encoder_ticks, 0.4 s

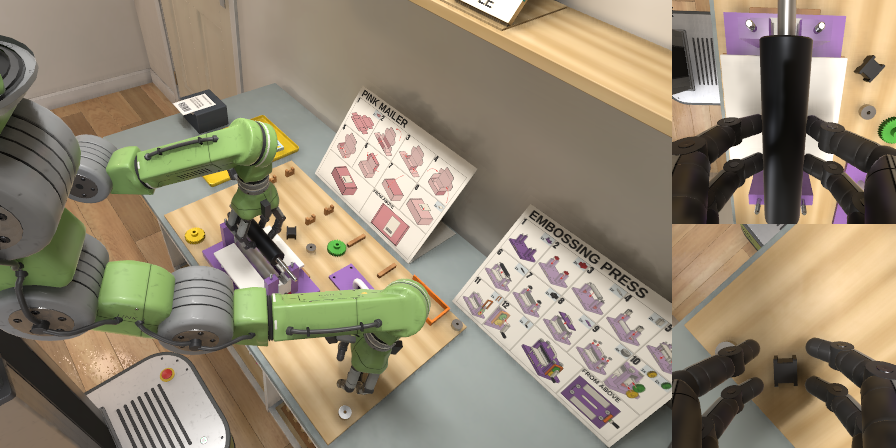R joints 30 -5 52 41 137 127 54, 420 -386 75, -17 14 -98, 62 78 0, 37, tips 18 -27 146, 18 26 146, -18 26 147, -18 -26 147. L joints -36 -5 44 72 57 -145 -86, 420 -50 165, 0 1 -100, 100 0 0, 28, tips 19 22 145, 18 -22 145, -18 -22 145, -18 22 145. Torso joints 830. Base. Camera 119 -595 895, 47 48 -74, 78 -63 9
2391,1996,2645,2516,3605,3491,2659,37,18,-27,146,18,26,146,-18,26,147,-18,-26,147,1634,1996,2545,2867,2694,402,1066,28,19,22,145,18,-22,145,-18,-22,145,-18,22,145,830,0,0,2048

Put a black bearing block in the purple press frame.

2394,2007,2606,2524,3634,3444,2680,37,18,-27,146,18,26,146,-18,27,146,-18,-27,147,1629,2002,2521,2871,2672,434,1048,13,19,-10,128,18,23,117,-18,24,117,-18,-23,117,830,0,0,2048
